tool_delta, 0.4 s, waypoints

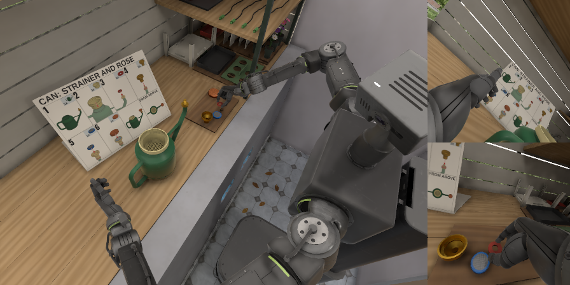R 97 766 781, -39 89 -24, -53 0 85, 12, tips 13 22 104, 13 56 106, 5 37 57, -8 35 51, -18 33 46. L -246 680 336, 14 0 99, 99 0 -14, 0, tips 54 -81 66, 20 -68 88, 4 -71 93, -11 -66 89, -26 -58 76. Base. Camera 834, 7 81 59, 100 -9 0

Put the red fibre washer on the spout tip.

R647473447500500500488t500505499i500495499m500500500r500500500l500500500 L500500500t500500500i500500500m500500500r500500500l500500500 B500500500
